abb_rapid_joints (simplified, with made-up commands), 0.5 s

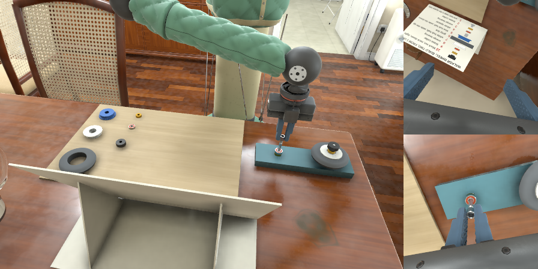R joints 81 19 -95 86 -98 81 -106, 816 65 93, 0 0 -100, 10 99 0, 12. L joints 94 31 -69 83 88 -86 53, 934 76 512, 30 -33 -90, 5 94 -33, 110. Torso joints 682. Camera 1414 -126 578, -77 -5 -64, -7 100 1
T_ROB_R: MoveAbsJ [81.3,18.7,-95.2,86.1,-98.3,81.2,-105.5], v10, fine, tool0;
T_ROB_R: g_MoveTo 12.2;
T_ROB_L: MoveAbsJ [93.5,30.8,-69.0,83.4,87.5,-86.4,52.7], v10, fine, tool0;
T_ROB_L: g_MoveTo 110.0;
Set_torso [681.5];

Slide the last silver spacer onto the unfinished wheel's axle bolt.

T_ROB_R: MoveAbsJ [79.4,18.2,-96.3,84.6,-99.9,79.3,-106.0], v80, fine, tool0;
T_ROB_R: g_MoveTo 8.2;
